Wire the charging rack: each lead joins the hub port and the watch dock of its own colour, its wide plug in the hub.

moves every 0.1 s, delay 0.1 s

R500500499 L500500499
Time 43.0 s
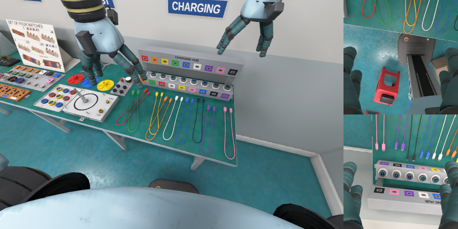C556 R556543348500600500401500513112t519434631i519566631m481566631r481434631e580503277 L462547316500600500599500487112t519566631i519434631m481434631r481566631e396506278 E507555

hold
hold
hold
R501499498
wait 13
Rt500501500i500499500m500499500r500501500 Lt500499500i500501500m500501500r500499500
R500498499t500512500i500488500m500488500r500512500 L500497498t500488500i500512500m500512500r500488500
R500496499 L500495498
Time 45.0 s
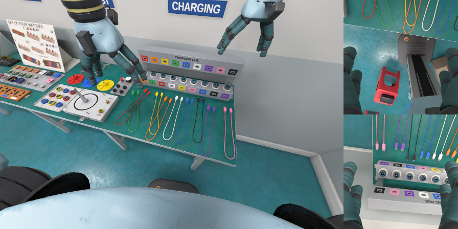C556 R556543348500600500401500513112t519435631i519565631m481565631r481435631e580503277 L461547316500600500599500487112t519565631i519435631m481435631r481565631e396506278 E507555

Rt500511500i500489500m500489500r500511500 Lt500489500i500511500m500511500r500489500
Rt500511499i500490499m500490499r500510499 L501498499t500489500i500511500m500511500r500489500
R500499498t500511498i500490500m500490500r500510500 Lt500489497i500511499m500511499r500489499
Rt500511492i500489495m500489495r500511495 Lt500489493i500511495m500511495r500489495
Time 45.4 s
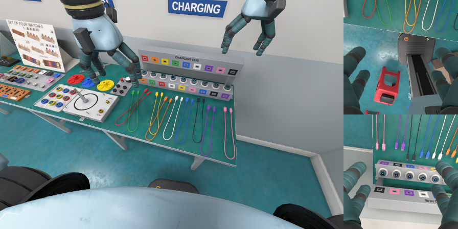C556 R556542348500600500401500513083t519451631i519551631m481551631r481449631e580503277 L462546316500600500599500487084t519549631i519449631m481449631r481551631e397506278 E507555

Rt500515484i500488488m500488488r500512488 Lt500486485i500511488m500511488r500489488
Rt500515483i500484483m500484483r500516483 Lt500485483i500517482m500517482r500483482
Rt500512487i500486484m500486484r500514484 Lt500487486i500514484m500514484r500485484
R501499498t500509492i500489488m500489488r500511488 L500499498t500491491i500511488m500511488r500489488
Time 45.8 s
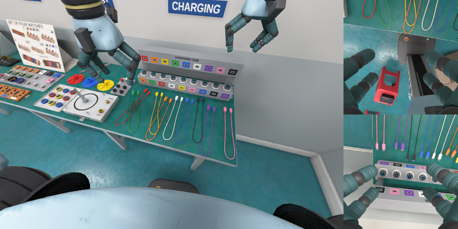C556 R556542348500600500401500513048t519470615i519534619m481534619r481466619e580503277 L462546316500600500599500487049t519531615i519466619m481466619r481534619e397506278 E507555

R501499497t500509496i500491492m500491492r500509492 Lt500491496i500509493m500509493r500491493
Rt500510498i500492496m500492496r500508496 Lt500490498i500509496m500509496r500492496
Ri500491498m500491498r500509498 L500499498t500491499i500510498m500510498r500490498
Rt500505500i500491499m500491499r500509499 Li500507499m500507499r500493499
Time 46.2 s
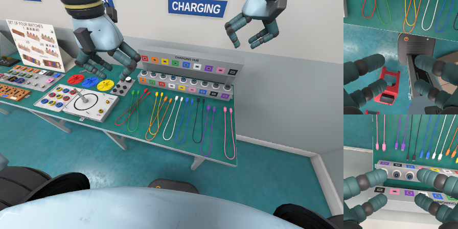C556 R556542348500600500401500513026t519481609i519523610m481523610r481477610e580503277 L462546316500600500599500487026t519519609i519477610m481477610r481523610e396506278 E507555

Ri500494499m500494499r500506499 Lt500497500i500505500m500505500r500495500
Rt500503499i500497498m500497498r500503498 Lt500498499i500503498m500503498r500497498
Rt500501499i500499499m500499499r500501499 L502500498t500499500i500502500m500502500r500498500
Rt500506496i500492495m500492495r500508495 L506501497499500497500t500496498i500507496m500507496r500493496
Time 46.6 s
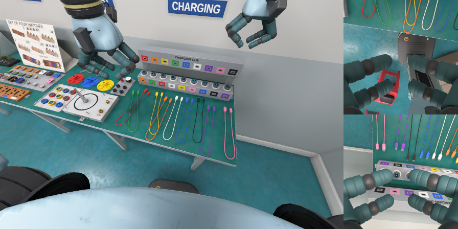C556 R556542348500600500401500513015t519485609i519516608m481516608r481484608e580503277 L462546315500600500599500487015t519515608i519484609m481484609r481516609e396506278 E507555

Rt500500501i500500501m500500501r500500501 L514504494496500491500t500500501i500500501m500500501r500500501
Rt500503499i500495498m500495498r500505498 L523506490493500484500t500501501i500500501m500500501r500500501
Rt500497502i500502503m500502503r500498503 L534506486489499477500e494511504
Ri500502502m500502502r500498502 L544502482485498469500e492513504
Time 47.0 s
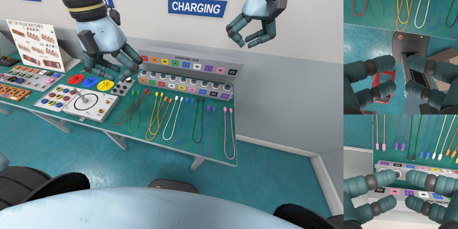C556 R556542348500600500401500513009t519487608i519513607m481513607r481487607e580503277 L467547313512599494598488487013t519514609i519485609m481485609r481515609e395508279 E507555

L553494480481494462500e490517505
L558483481477490456500e488522505
L560469487473484451500e486526505
L555455499468477448500e484530503
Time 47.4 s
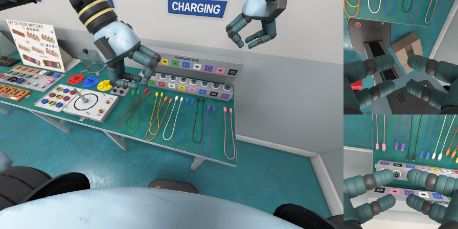C556 R556542348500600500401500513014t519485609i519515609m481515609r481485609e580503277 L487545306554581476583445502013t519515609i519485609m481485609r481515609e392514281 E507555

L545444517463469447500e482533501
L528441540457461448500e482535498
L508447565451453451500e481537495
L485466587445447456500e481536491
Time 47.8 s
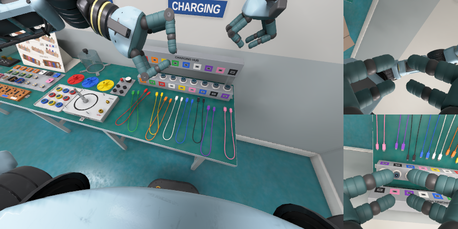C556 R556542348500600500401500513014t519485609i519515609m481515609r481485609e580503277 L503525313596522482529422556013t519515609i519485609m481485609r481515609e386525281 E507555

L466494596438445464500e483534489
L455530590432446473500
L447558574434448484500e487527487
L439577554440450495500e487523484
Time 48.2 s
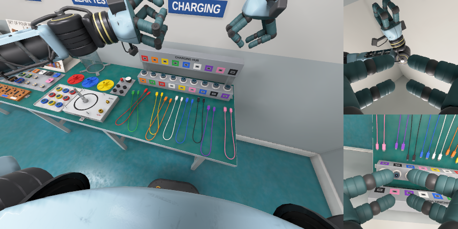C556 R556541348500600500401500513014t519485609i519515609m481515609r481485609e580503276 L492523346590491543456484589013t519515609i519485609m481485609r481515609e381535277 E507555

L432589530445455507500e489517482
L430597504446461515500e489515481
L432599477446468520500e490513481
L436595453446475523500
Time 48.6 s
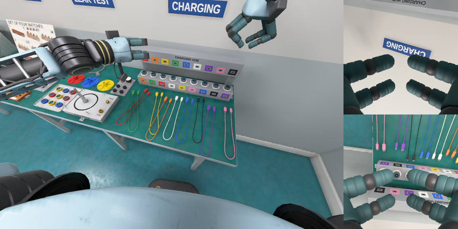C556 R556542348500600500401500513014t519485609i519515609m481515609r481485609e581503277 L468555358556537574417527549013t519515609i519485609m481485609r481515609e377542270 E507555

L442584433447483524500
L448569420448489524500
L453552414451494522500
L458536414455499521500
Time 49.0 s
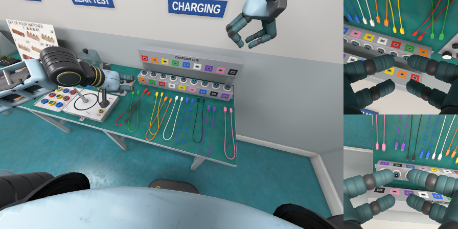C556 R556542348500600500401500513014t519485609i519515609m481515609r481485609e580503277 L448584335526586544403522514013t519515609i519485609m481485609r481515609e374544262 E507555

L463523419459502518500
L469512427464504516500
L475504439470504513500
L480499452476504510500
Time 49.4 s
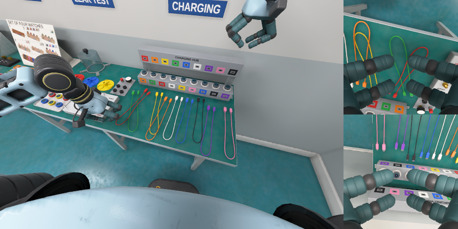C556 R556542348500600500401500513014t519485609i519515609m481515609r481485609e580503277 L434592307507600501401506509013t519515609i519485609m481485609r481515609e373546257 E507555

L486497465482503507500
L491498478488503505500
hold
hold
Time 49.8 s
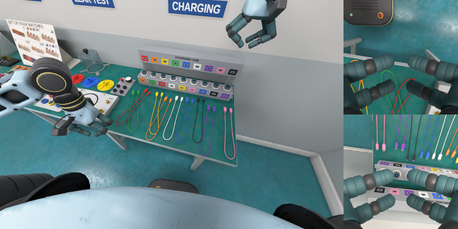C555 R556542348500600500401500513014t519485609i519515609m481515609r481485609e580503277 L429592296498598481401501513013t519515609i519485609m481485609r481515609e373546256 E507555

hold
hold
R500500499500499501500
R496503499500497504500
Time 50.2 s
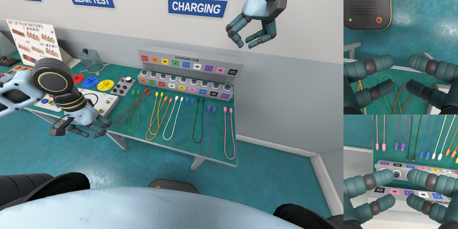C556 R556542348500600500401500513014t519485609i519515609m481515609r481485609e580503277 L429592295497598480401500513013t519515609i519485609m481485609r481515609e373546257 E507555

R488507499500492510500
R479512499501486517500e511507501 L501499499
R469514498502480525500e515510500
R459513496505475533500e520513499
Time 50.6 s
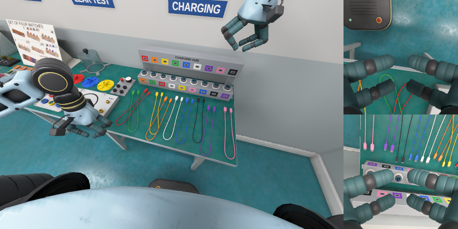C556 R549545348483599499402483498014t519485609i519515609m481515609r481485609e584505277 L429592295497598480401500513013t519515609i519485609m481485609r481515609e373546257 E507555

R451507495509473542500e526518499
R447497494514474549500e531523497
R448483494519478555500e535527495
R455468497524485560500e538531491
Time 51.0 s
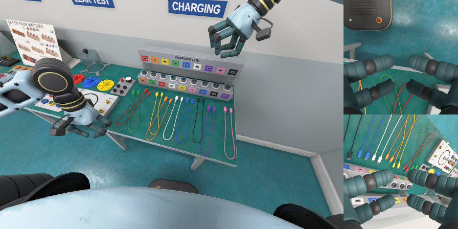C556 R530545347435576499429439465014t519485609i519515609m481515609r481485609e593512276 L429592295498598480401500513013t519515609i519485609m481485609r481515609e373546257 E507555

R468453502528495562500e540534487
R489444511530508561500e540536483
R514443520529522557500e541540477
R540452528524535549500e540541471
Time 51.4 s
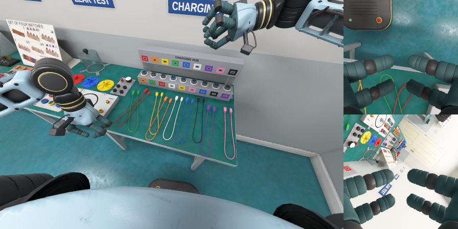C556 R521526350402512518479423439014t519485609i519515609m481515609r481485609e607523270 L429592295498598480401500513013t519515609i519485609m481485609r481515609e373546257 E507555

R562473532515545537500e538539464
R576501530503550524500e534539460
R581534521491550509500e531536453
R578568506478545494500e527535448
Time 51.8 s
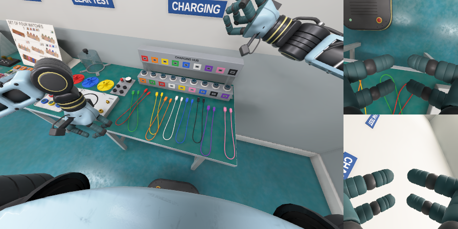C556 R545522362428478566472422444014t519485609i519515609m481515609r481485609e619536257 L429592295497598480401500513013t519515609i519485609m481485609r481515609e372546257 E507555

R570595486468535480500e521527445
R564609468461525469500e516520447
R560610453457515464500
R559603441455508462500
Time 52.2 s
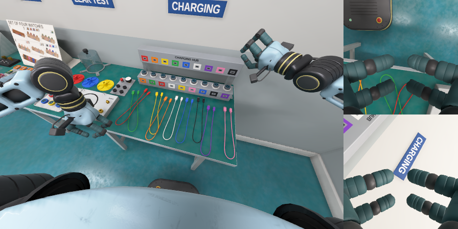C555 R570558355458527587436424493014t519485609i519515609m481515609r481485609e625544238 L429592295497598480401500513013t519515609i519485609m481485609r481515609e372546257 E507555

R558592429454502464500
R555579418454498467500
R549565409455494472500
R542551405456491476500
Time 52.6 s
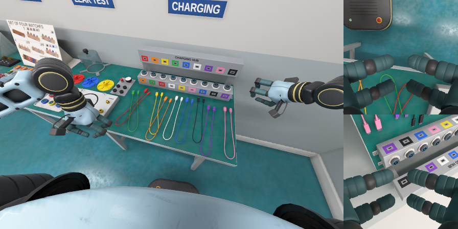C555 R589588328480579558412460525014t519485609i519515609m481515609r481485609e625546224 L429592295497598480401500513013t519515609i519485609m481485609r481515609e372546257 E507555

R535538405458489481500
R529526410461488486500
R524515417464488489500
R518508426468489492500
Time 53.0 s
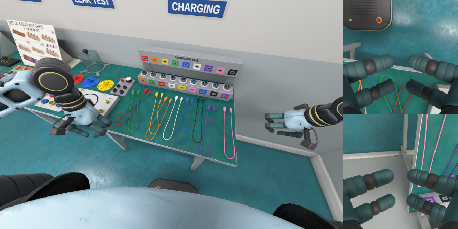C555 R600600296492599514403489523014t519485609i519515609m481515609r481485609e624547214 L429592296497598480401500513013t519515609i519485609m481485609r481515609e372546258 E507555

R514502437473490495500
R511499449478492497500
R508497461483494498500
R505497475488496499500
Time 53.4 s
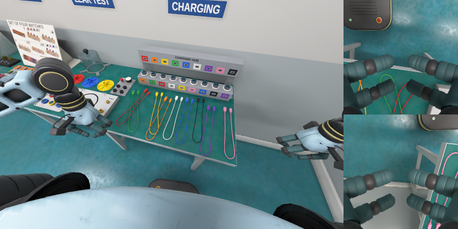C555 R604600276496599487401498514014t519485609i519515609m481515609r481485609e623546209 L429592296497598480401500513013t519515609i519485609m481485609r481515609e372546258 E507555

R502498486493498499500
hold
hold
hold
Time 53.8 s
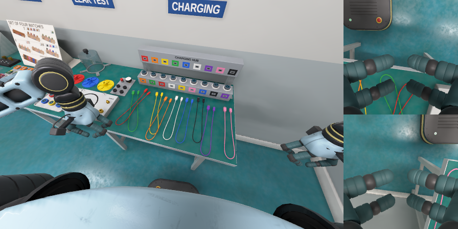C555 R605599273498598481401500512014t519485609i519515609m481515609r481485609e623546209 L429592296497598480401500513013t519515609i519485609m481485609r481515609e372546258 E507555

hold
hold
hold
R500500500
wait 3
B501502499
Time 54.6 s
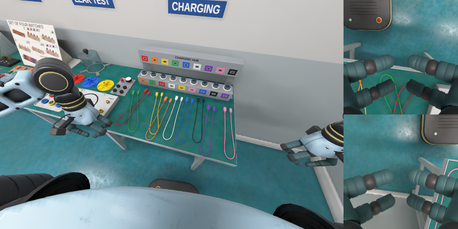C555 R605600273498598480401500513014t519485609i519515609m481515609r481485609e623546209 L429592296497598480401500513013t519515609i519485609m481485609r481515609e372546258 E507555

B503509495
B508522489
B514536483
B518547479
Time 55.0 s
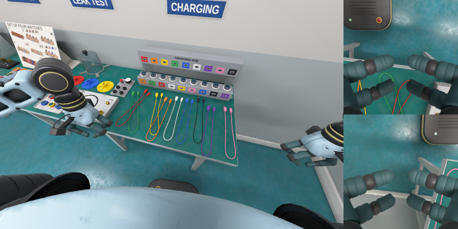C555 R604600273497598481401499513014t519485609i519515609m481515609r481485609e618546211 L428591296497598480401499513013t519515609i519485609m481485609r481515609e368546261 E507555

R495498502 L495502502 B520553475
B521555474
B521553474
B518547477
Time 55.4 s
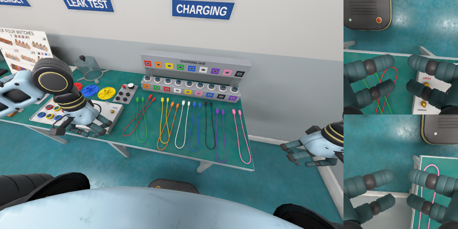C555 R605599273498598480401500513014t519485609i519515609m481515609r481485609e621546209 L429592296498598480401500513013t519515609i519485609m481485609r481515609e371546260 E507555

B514537482
B510525488
B505512494
B506503499
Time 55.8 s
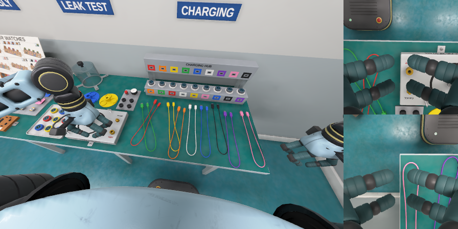C556 R606599273498598480401501513014t519485609i519515609m481515609r481485609e624546208 L430592295498598480401500513013t519515609i519485609m481485609r481515609e374546257 E507555

B515499500
B529499500
B542500500
B550500501
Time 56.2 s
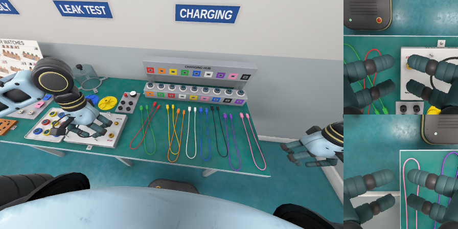C555 R605599274498598481401500513014t519485609i519515609m481515609r481485609e623546214 L429592296497598481401500513013t519515609i519485609m481485609r481515609e372546263 E507555

B554500500
B555500500
B552500500
B544500500
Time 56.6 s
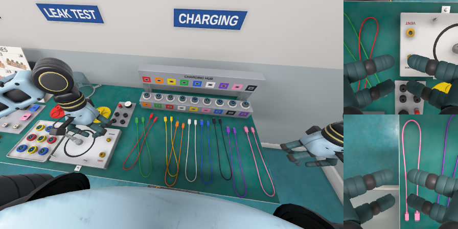C555 R605600273498598480401500512014t519485609i519515609m481515609r481485609e623546211 L429592295497598480401500513013t519515609i519485609m481485609r481515609e373546260 E507555

B534500500
B522500500
B509500500
hold
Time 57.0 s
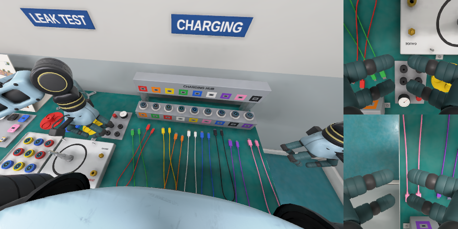C556 R605600272498598480401500513014t519485609i519515609m481515609r481485609e622545207 L429592295497598480401500513013t519515609i519485609m481485609r481515609e372546255 E507555

hold
hold
hold
hold
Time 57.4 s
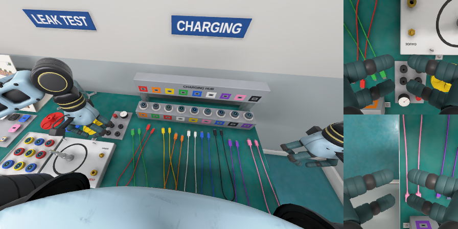C555 R605599273498598481401500512014t519485609i519515609m481515609r481485609e623546210 L429592296497598480401500513013t519515609i519485609m481485609r481515609e372546258 E507555

hold
hold
hold
hold
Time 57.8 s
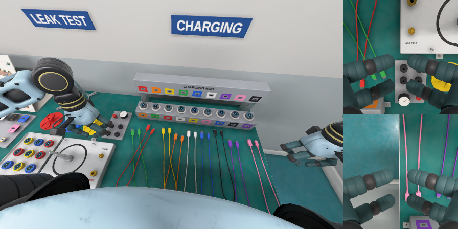C555 R605599273498598480401500512014t519485609i519515609m481515609r481485609e623546209 L429592295497598480401500513013t519515609i519485609m481485609r481515609e372546258 E507555

hold
E493501
E474504
E454508
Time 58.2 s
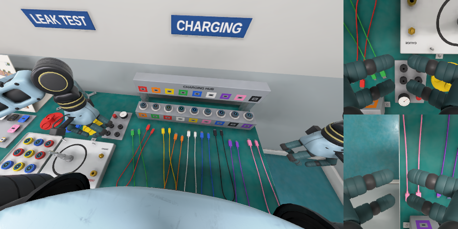C556 R604599275498598480401500511014t519485609i519515609m481515609r481485609e623546211 L428592295498598480401500512013t519515609i519485609m481485609r481515609e372546256 E506555

E447509
E461507
hold
hold
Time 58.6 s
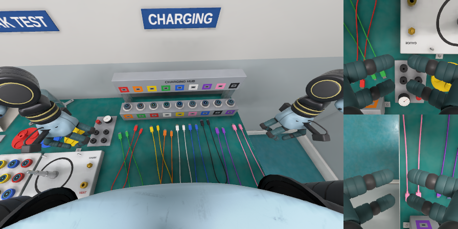C557 R594599295502598480400500492014t519485609i519515609m481515609r481485609e625545236 L417591281501598480400500492013t519515609i519485609m481485609r481515609e370545232 E495557

hold
hold
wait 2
L508507503500501500500
L517516507499502500500
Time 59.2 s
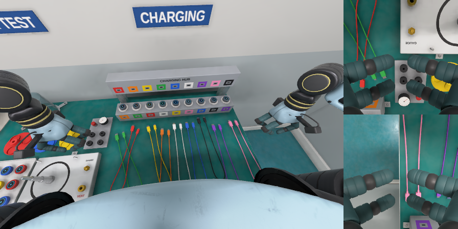C558 R593599296502598480400500490014t519485609i519515609m481515609r481485609e625545238 L417591280502598480400500491013t519515609i519485609m481485609r481515609e370545231 E494557

L528527512499504500500
L534534516499504500500
L539538518499505500500
L541539519499505499500
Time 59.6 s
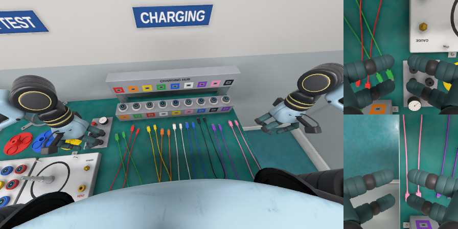C558 R593599296502598480400500490014t519485609i519515609m481515609r481485609e625545238 L426601284500598478400499495013t519515609i519485609m481485609r481515609e371545246 E494557

L541539518499505499500
L540537517499505499500
L534532514499504499500e522510544
L526525511500503499500e519507533
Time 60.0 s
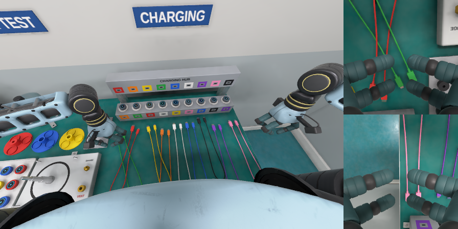C558 R593599296502598480400500490014t519485609i519515609m481515609r481485609e625545238 L440614290499597475400499502013t519515609i519485609m481485609r481515609e378549265 E494557

L515515506
hold
L501501500
hold
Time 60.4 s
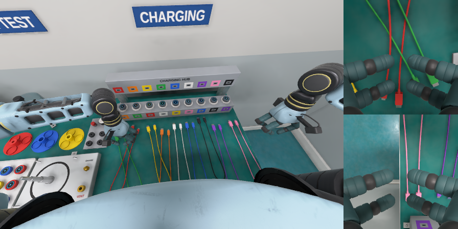C558 R593599296502598480400500490014t519485609i519515609m481515609r481485609e624545237 L445619293499597475400500503013t519515609i519485609m481485609r481515609e381549269 E494557

hold
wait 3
L499500500
hold
hold
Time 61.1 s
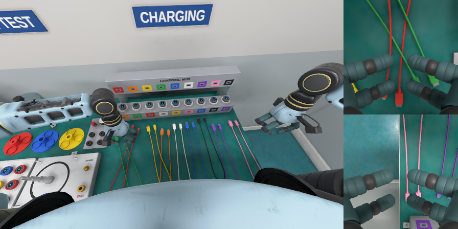C558 R593599296502598480400500490014t519485609i519515609m481515609r481485609e625545238 L445619293499597475400500503013t519515609i519485609m481485609r481515609e381549269 E494557

L499499499
hold
hold
L500507506500500499500t500498499i500502499m500502499r500498499
L501515513500500498500t500494496i500510494m500510494r500490494
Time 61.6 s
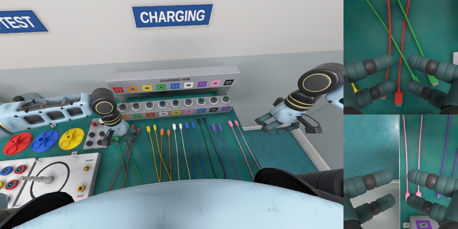C558 R593599296502598480400500490014t519485609i519515609m481515609r481485609e625545238 L445620294500597475400500503013t519515609i519485609m481485609r481515609e381549270 E494557

L502521519500500496500t500498499i500504498m500504498r500496498
L502522521500500496500t500493496i500511493m500511493r500489493
L502522520500500496500t500499501i500501501m500501501r500499501
L501521517501500497500t500494496i500509495m500509495r500492495
